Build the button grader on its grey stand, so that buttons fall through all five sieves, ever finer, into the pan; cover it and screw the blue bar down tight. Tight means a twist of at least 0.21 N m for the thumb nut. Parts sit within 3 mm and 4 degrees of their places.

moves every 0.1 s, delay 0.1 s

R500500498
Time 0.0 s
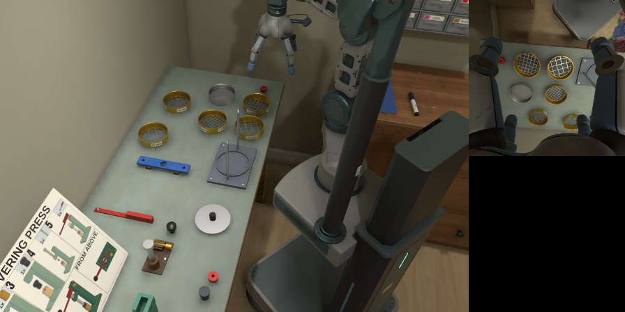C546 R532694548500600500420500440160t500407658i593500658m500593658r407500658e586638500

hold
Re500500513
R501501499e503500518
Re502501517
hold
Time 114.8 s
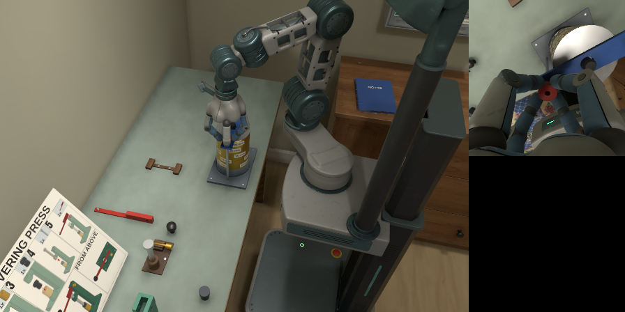C546 R494716474500600500600500503022t500481657i520500657m500522657r479500657e560629495

R500503500500503500500t500516491m501474485r524500486
R500504500500510500500i473500484m501474485
R500503500500519500500t500516492m501474485
R500501500500535500500m501473485
R500500500500550500500m501474485
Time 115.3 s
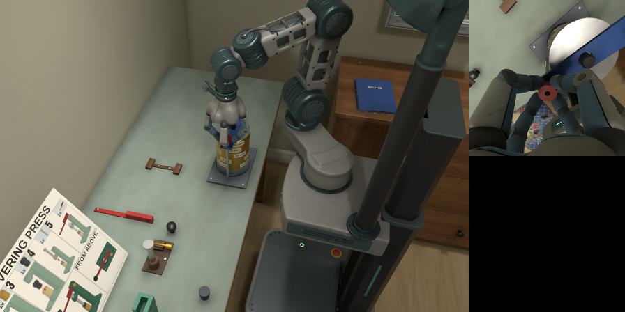C546 R494717474500600500596500473021t500481657i520500657m500522657r479500656e559629495

R501500500500558501500m501474485
R501500500500559501500m501474485
R501500499500559500500m501474485
R501500499499559500500m501474485
R501500499499559500500m501474485
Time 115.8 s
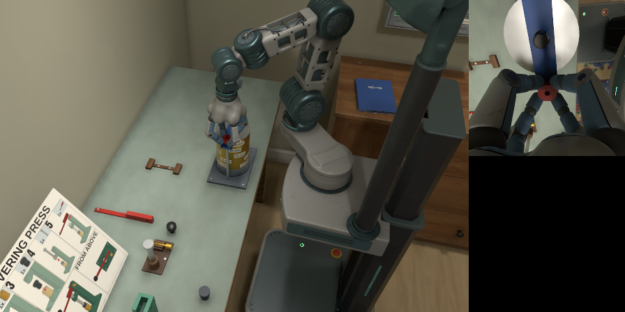C546 R495717474500600500522500402021t500481657i520500657m500522657r479500656e560630495

R501500499500559500500m501474485
R500500498500559499500m501474485e497498502
R500500498500558500500m501474485
R500500498500558501500m502474486
R500501498500559500500m502474485
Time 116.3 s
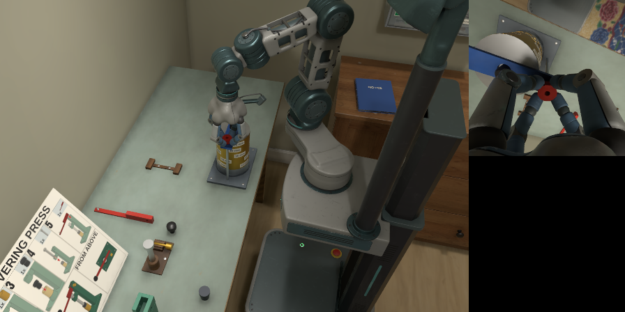C546 R495717474500600500432500427021t500481657i520500657m500522657r479500657e560629496

R500500498499559500500m502474486
R500500498499559500500m502474485
R499500498500559500500m502474485
R499500498500559500500m502474485
R499500498500559500500m502474485
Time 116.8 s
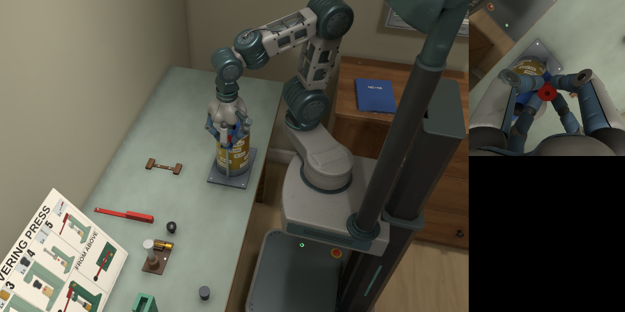C546 R495717474500600500404500527021t500481657i520500657m500522657r479500657e560629495

R499500498500558500500m502474486r525500486
R499500499500558500500m502474486
R498500499500559500500m502474486
R498501499500559500500m502474485
R499501499500559501500m502474485
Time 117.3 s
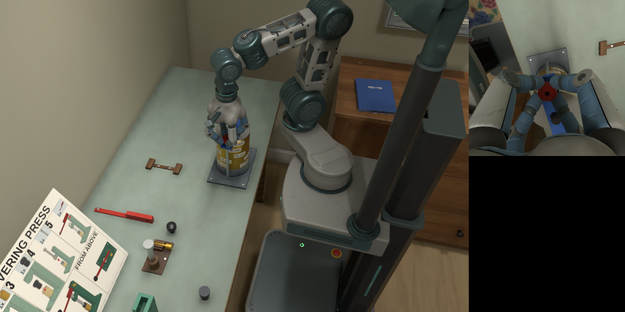C546 R495717473501600500479500598021t500481657i520500657m500522657r479500657e560630495

R499500500500559501500m502474485
R499500500500559500500m502474485
R499501500500559500500m502474485
R499500500500555500500m502474485
R499500500500535500500m502474485
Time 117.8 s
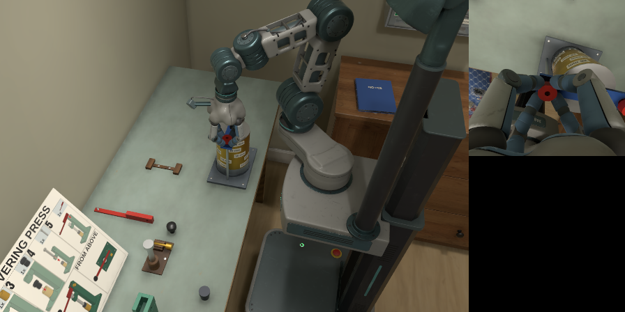C546 R494717474500600500582500557021t500481657i520500657m500522657r479500657e560630494

Rm502474485
Rm502474485
Rm502474485
Rt500512494i480500489m501480490r519500490
R500500500500499500500t500504498i493500497m500493497r507500497
R500500500500494500500t500499500i501500500m500501500r499500500
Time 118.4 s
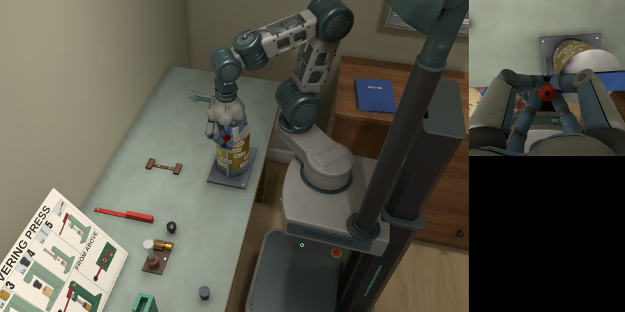C546 R494717474500600500588500548022t500481657i520500657m500522657r479500657e560630494

R500501500499481500500t500497500i503500500m500503500r497500500
R500501500499466500500t500495500i505500500m500505500r495500500
R501500501500454500500t500491500i508500500m500507500r492500500
R501500500500446500500t500493500i506500500m500505500r495500500
R501500500500443500500m500501500
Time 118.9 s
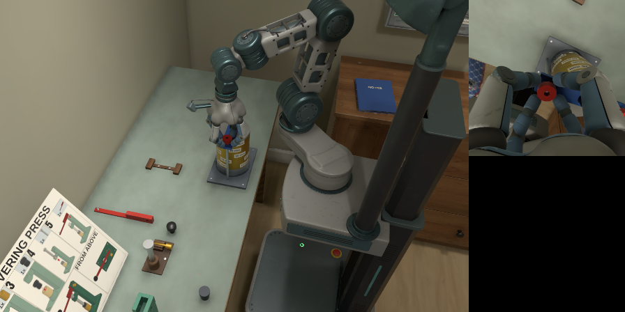C546 R495717474500600500549500587037t500473657i527500657m500529657r472500657e560630494

R500500500500442500500i501500500
R500500500500442500500
R500500500500442500500
R500500500500442500500
R500500500500442500500
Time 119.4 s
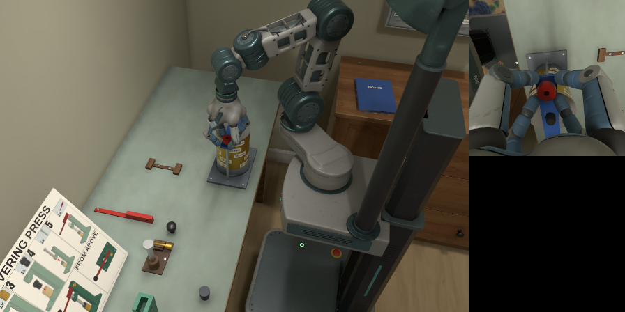C546 R495718474500600500447500585039t500471657i529500657m500529657r471500657e560630495

R500500500500442500500
R500500500500442500500
R500500500500442500500
R500500500500442500500
R500500500500442500500
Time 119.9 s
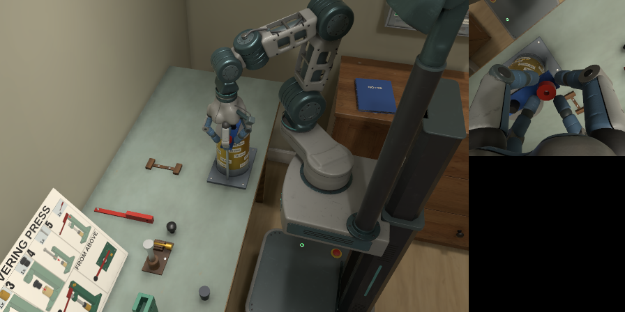C546 R495718474500600500400500494039t500471657i529500657m500529657r471500657e560630495

R500500500500442500500
R500500500500442500500
R500500500501442500500
R500500500501441500500
R500500500500441500500
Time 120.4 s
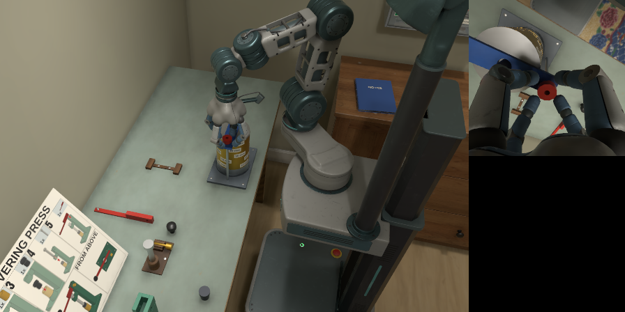C546 R495718474500600500458500409039t500471657i529500657m500529657r471500657e560630495

R500500500500442500500
R500500500500443500500
R500500500500442500500
R500499500500442500500
R500499500500442501500
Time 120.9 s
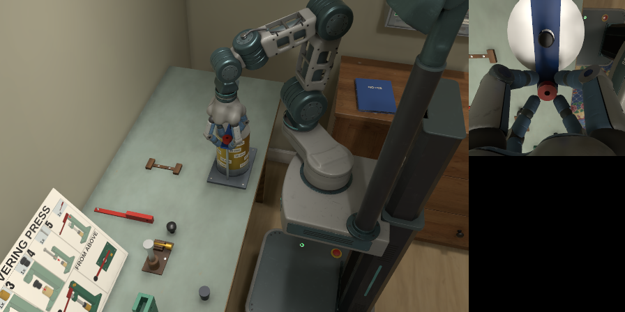C546 R495718474500600500560500420039t500471657i529500657m500529657r471500657e560629495

R500500500500442501500
R500500500500442500500
R500500500500446500500
R500500500500466500500
R500500500500487500500
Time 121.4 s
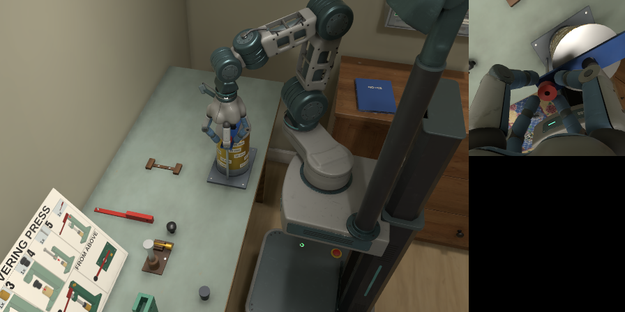C546 R495718474500600500599500511039t500471657i529500657m500529657r471500657e560629495

hold
hold
R500499500500502500500t500505500i494500500m500495500r504500500
R500499500500506500500t500511500i488500500m500489500r511500500
R500499500500519500500t500511501m500489500r511500501
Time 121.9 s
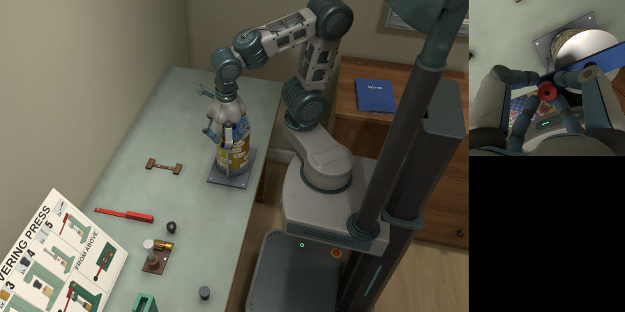C546 R495717474500600500600500510029t500476657i524500658m500524657r475500657e560629495

R500500500500534500500t500504501i495500500m500501500r506500501
R500500499500547500500t500502499i494500497m500494497r504500498
R500501499500554500500t500509494i483500491m500483491r514500491
R500501500500557500500t500514491i475500485m500474486r522500486
R500500500500558500500t500515491i473500484m500473485r524500486e498498501
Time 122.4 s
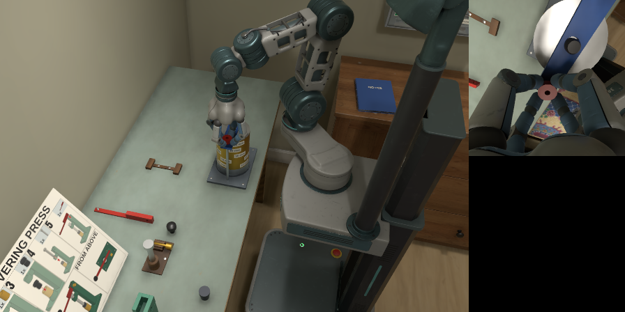C546 R495717474500600500573500432022t500480656i521500658m500522657r479500657e560630495

R500499499500559500500t500515492i473500484
R500499499500559500500
R499499499500558500500
R499499499500558500500
R499499499500558500500
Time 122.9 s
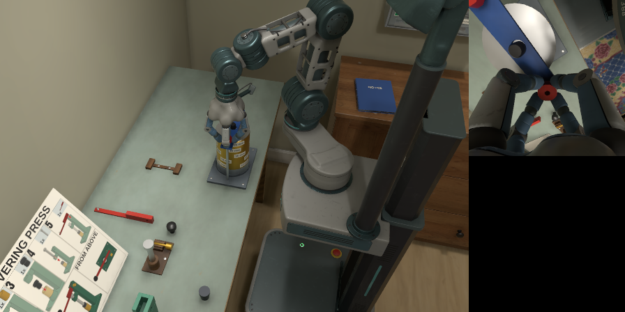C546 R495718474500600500485500401022t500480656i521500657m500521657r480500656e560629495

R499499499500558500500
R499499499500559500500
R499499499500559500500
R499499499500558500500
R499499500500558500500
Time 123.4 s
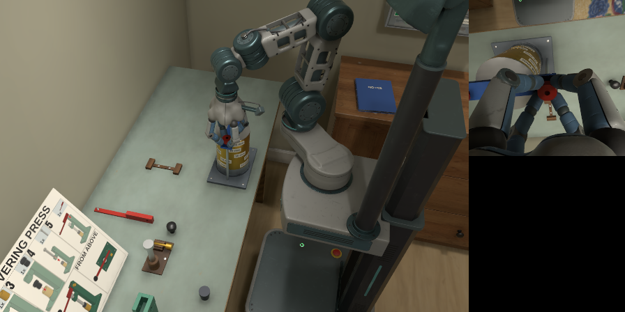C546 R495718474501600500406501467022t500480656i521500657m500521657r480500656e560630495

R499499500500558500500e499499502
R498499500500558500500
R499499500500559501500
R498499500500559500500
R499499500500558500500
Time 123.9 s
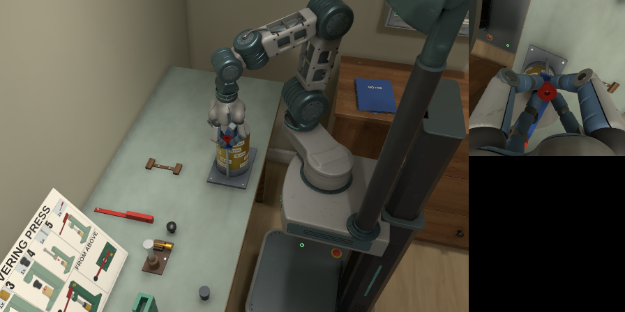C546 R495718474500600500433500575022t500480656i520500657m500521657r480500656e560630495

R499499500500558500500
R499499501500559500500
R499499501500559500500
R499499501500558500500
R499499501500558500500
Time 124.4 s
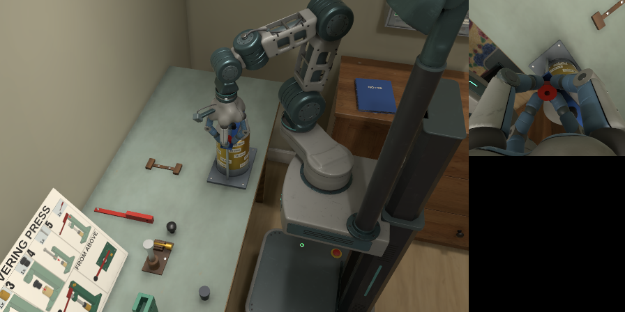C546 R495718474500600500534500594022t500480656i520500657m500521657r480500657e560630495

R500499501500559500500
R500499501500555500500
R500499500500535500500
hold
hold
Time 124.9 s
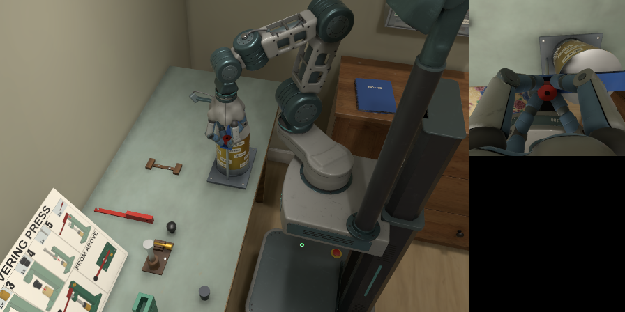C546 R495718474500600500588500547022t500480656i521500657m500521657r480500656e560630494

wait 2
Ri473501484m501474486r524501486
R500498500i473501484m501474486r524501486
Ri473501484m501474486r524501486
Ri473501484m501474486r524501486
Rt500514493i473501484m501474486r524501486
Ri473501484m502474486r524501486
Rt500511495i479501489m501480490r518501490
R500498500500499501500t500504498i493500497m500493497r506500497
R500498500500495501500t500499500i501500500m500501500r499500500
R500499500500481500500t500497500i503500500m500503500r497500500
R500499500500466500500t500495500i504500500m500505500r496500500
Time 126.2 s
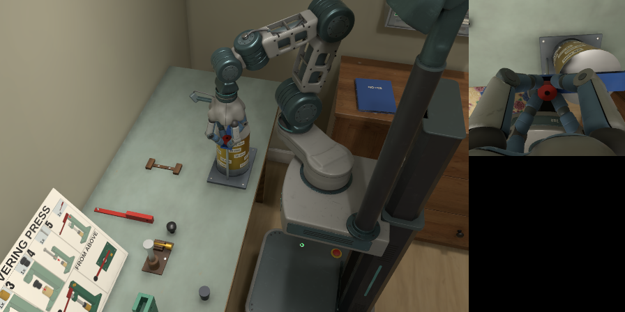C546 R495717474500600500587500549024t500479657i522500658m500523657r478500657e561630494

R500499500500454500500t500492500i508500499m500506499r493500500
R500500500500446500500t500494501m500506500
R500500500500442500500i504500500m500503500
R500500500500442500500
R501500500500442500500
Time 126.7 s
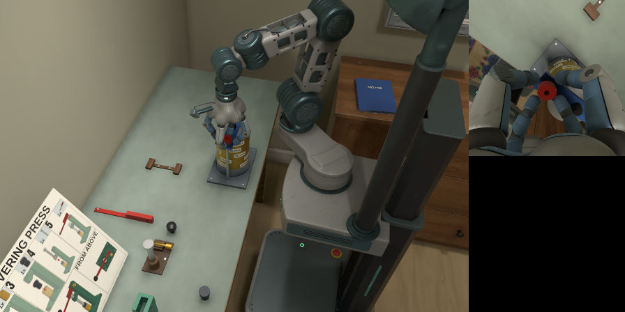C546 R494717474500600500509500600040t500471657i530500657m500530657r471500657e560630495

R500500500500442500500
R500500500500442500500
R500500500500442500500
R500500500500441500500
R500500500500441500500
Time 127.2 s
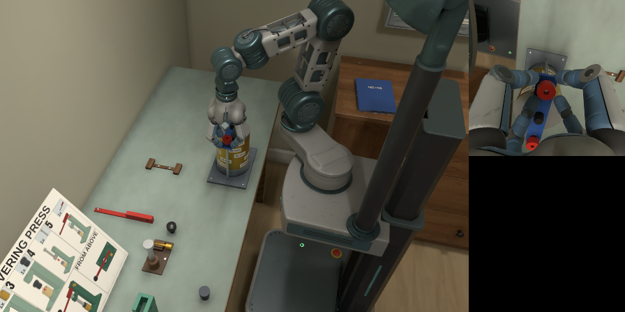C546 R495717474500600500417500556040t500471657i530500658m500530657r470500657e560630495

R500500500501442500500
R500500500501442500500
R500500500500442500500
R500500500500442500500
R500500500500442500500
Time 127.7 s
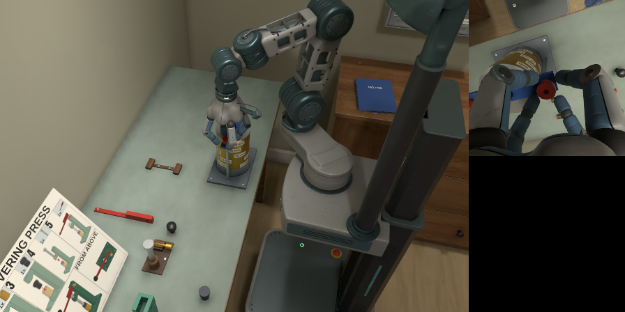C546 R495717474500600500407500463040t500471657i530500658m500530657r470500657e560630495

R500500500500442500500
R500500500500442500500
R500500500501442500500
R500500500501442500500
R500500500500442500500
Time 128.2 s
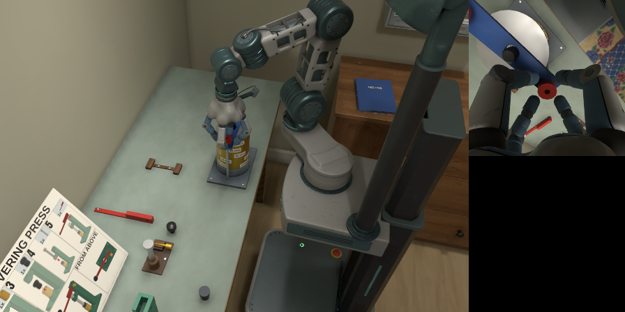C546 R495717474500600500499500400040t500471657i530500658m500530657r470500657e560630495

R500500500500442500500
R500499500500442500500
R500499500500442500500
R500500500500442501500
R500500500500442501500
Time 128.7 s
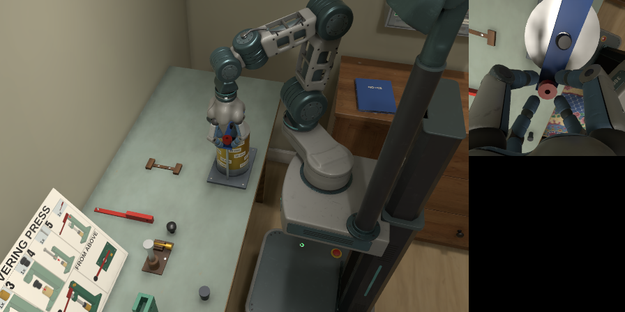C546 R495717474500600500582500443040t500471657i530500658m500530657r470500657e560630495

R500500500500446500500
R500500500500466500500
R500500500500487500500
hold
hold
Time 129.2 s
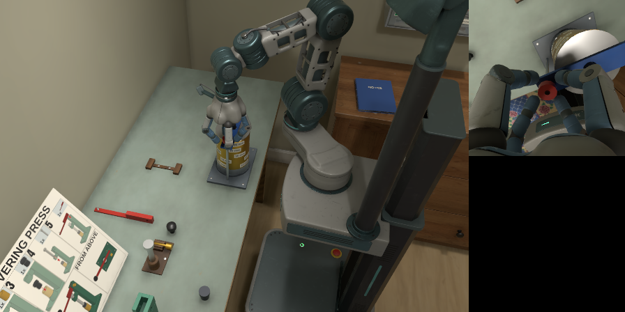C546 R495717474500600500599500513040t500471657i530500658m500530657r470500657e560630495

hold
hold
hold
R500501500
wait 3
R500500500500502500500t500512500i488500500m500489500r511500500
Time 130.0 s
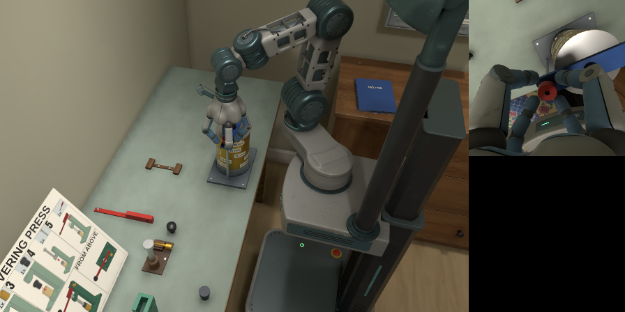C546 R495717474500600500599500513040t500471657i530500658m500530657r470500657e560630495

R500500500500506500500
R500500500500519500500t500508500i489500500m500489500r511500500
R500500500500533500500t500502499i498500499m500498499r501500499
R500501500500546500500t500508496i489500494m500488494r510500495
R500501500500555500500t500515492i479500488m500479488r520500489
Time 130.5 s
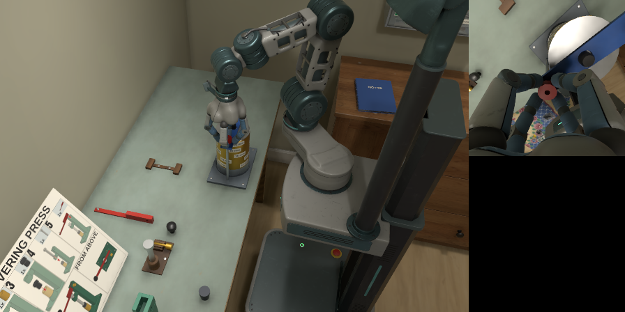C546 R495717474500600500595500468025t500479658i522500658m500523658r477500658e560630495

R500500499500558500500t500518490i473500485m500473485r526500486
R500500499500558500500t500518490m500473484r526500485e498498501
R500499499500558500500i474500485
R500499499500558500500
R500500499500558500500
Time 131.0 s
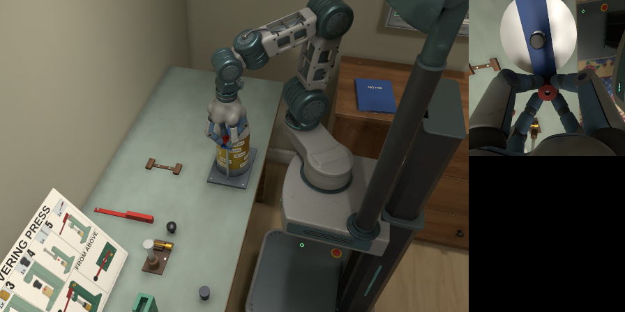C546 R495718474500600500517500401023t500480657i521500657m500522657r479500657e560629495

R500499499500558500500
R499499499500558500500
R499499499500558500500
R499499499500558501500
R499499499500558501500
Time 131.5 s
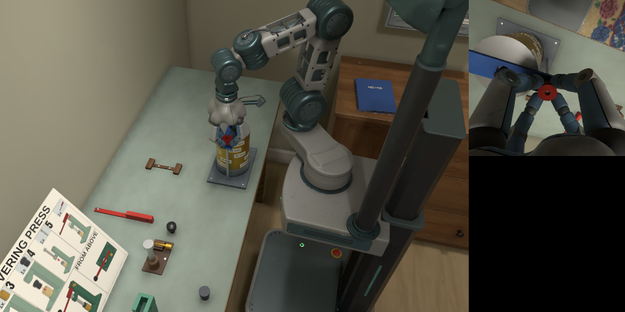C546 R495718474500600501428501430023t500480657i521500657m500522657r479500657e560629495

R498499499499558500500
R498499499499559500500e498498501
R498499499500559500500
R499499500500558501500
R498499500500558500500
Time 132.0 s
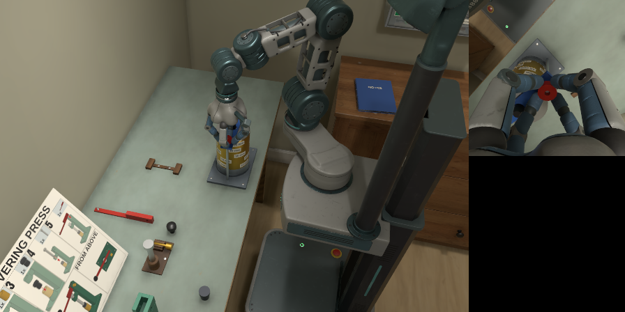C546 R495718474500600500408500540023t500480657i521500657m500522657r479500657e559629495

R498499500500558500500
R498499500500558501500
R499499500500559501500
R499499501500559501500
R499499501500558500500
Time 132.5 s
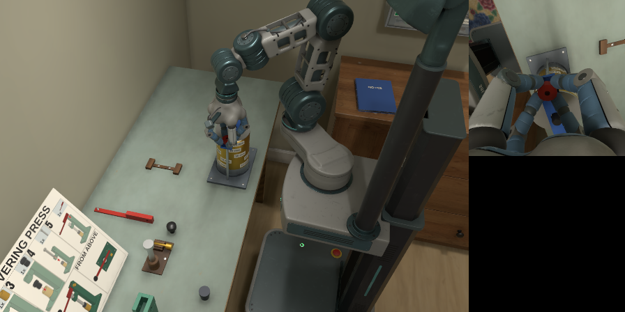C546 R495718474500600500481500598023t500480657i521500657m500522657r479500657e560630495

R499499501500558500500
R499499501500559500500
R500499501500559500500
R500499501500554500500e500499502
R500499500500534500500
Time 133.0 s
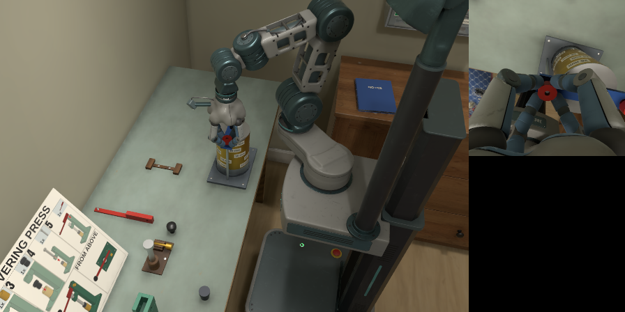C546 R495718474500600500577500564023t500480657i521500657m500522657r479500657e560630494

R500499500500513501500
hold
hold
hold
hold
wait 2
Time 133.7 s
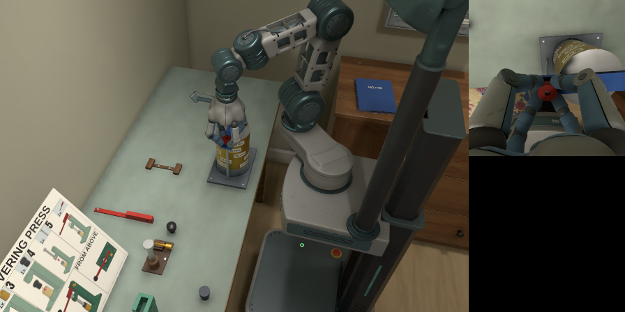C546 R495718474500600500588500547023t500480657i521500657m500522657r479500657e560630495

R500498500
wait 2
R500498500500498500500t500509496i486500493m500486493r513500493
R500498500500494500500t500499500i499500500m500499500r499500500
R500499500500481500500t500498500i502500500m500502500r498500500
R500499500500467500500t500496500i504500500m500504500r497500500
R500499500500454500500t500493500i507500500m500506500r494500500
R500500500500446500500i506500500m500505500
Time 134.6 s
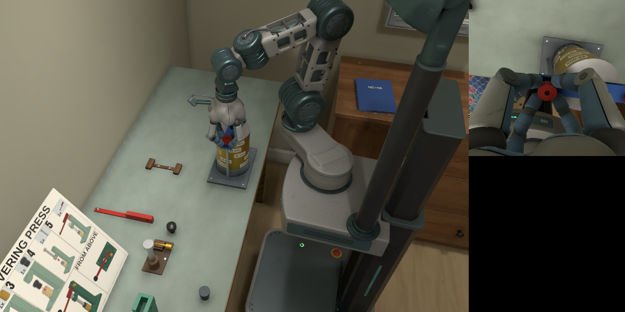C546 R494718474500600500572500569028t500477657i523500658m500525658r476500657e560630495

R501500500500442500500m500502500
R500500500500441500500r499500500
R500500500500442500500
R500500500500442500500
R500500500500442500500
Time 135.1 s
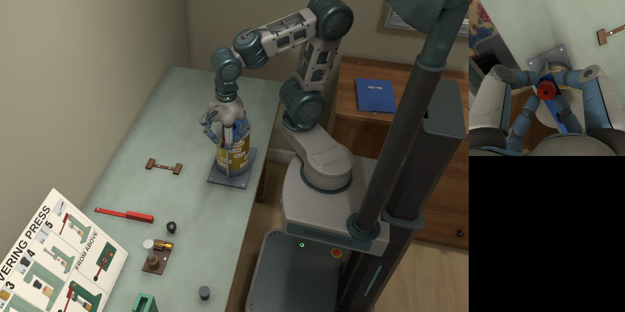C546 R494718474500600499477500597039t500471657i529500658m500529658r471500657e560630495

R500500500500442500500
R500500500500442500500
R500500500500442500500
R500500500500441500500
R500500500500441500500
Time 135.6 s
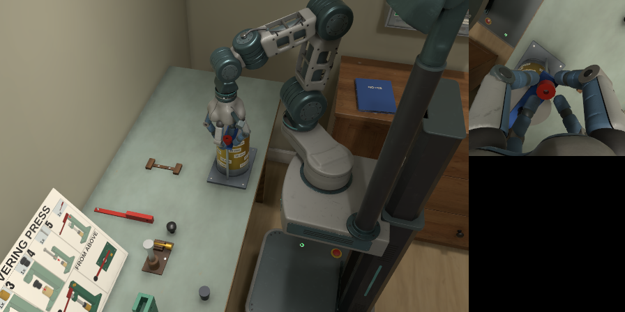C546 R495718474500600500403500526039t500471657i529500658m500529658r471500657e560629495

R500500500500442500500
R500500500500442501500
R500500500500442501500
R500500500501442500500
R500500500501442500500
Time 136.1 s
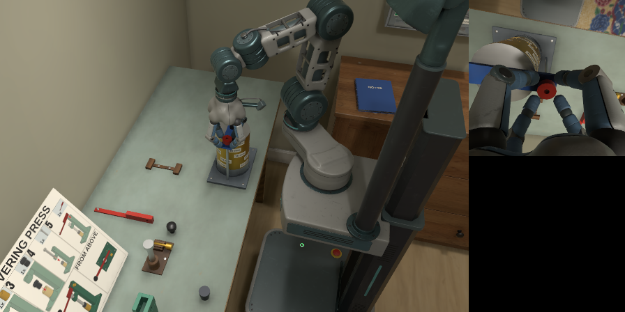C546 R495718474500600499432500427039t500471657i529500658m500529658r471500657e560629495

R500500499500442500500
R500500500500442500500
R500500500500442500500
R500500500500442500500
R500499500500442500500
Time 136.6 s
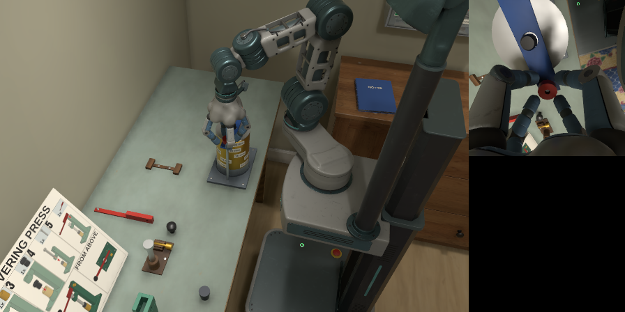C546 R494718474500600500532500405039t500471657i529500658m500529658r471500657e559629495

R500500500500441501500
R500500500500441501500
R501500500500442500500
R500500500500446500500
R500500500500466500500
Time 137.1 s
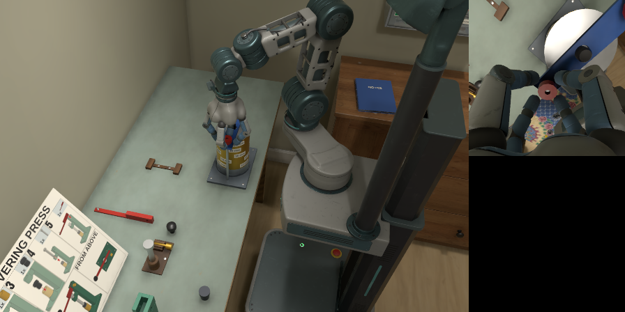C546 R495718474500600500599500484039t500471657i529500658m500529658r471500657e560629495

hold
R500500500500498500500
hold
hold
hold
